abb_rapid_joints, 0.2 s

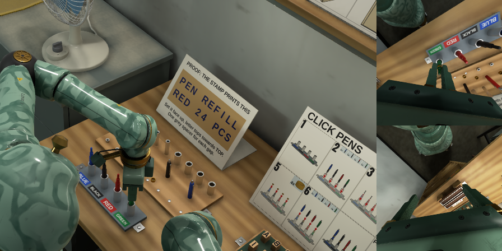R joints 127 12 -97 113 144 -95 125, 349 7 243, 0 0 -100, 0 100 0, 110. L joints 60 94 -63 132 112 -95 57, 325 403 93, 0 0 -100, 18 98 0, 12. Torso joints 292. Base. Camera 166 -478 1159, 22 70 -68, 97 -21 10
T_ROB_R: MoveAbsJ [127.3,12.3,-97.2,112.8,143.8,-94.7,124.8], vmax, fine, tool0;
T_ROB_R: g_MoveTo 110.0;
T_ROB_L: MoveAbsJ [59.9,94.5,-63.2,131.7,112.3,-94.7,56.7], vmax, fine, tool0;
T_ROB_L: g_MoveTo 11.7;
Set_torso [291.8];
Set_base [0.0,0.0,0.0];

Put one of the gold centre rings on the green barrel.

T_ROB_L: MoveAbsJ [59.7,94.4,-63.4,131.6,111.9,-94.4,56.6], vmax, fine, tool0;
T_ROB_L: g_MoveTo 26.7;
Set_base [-0.1,0.0,0.0];
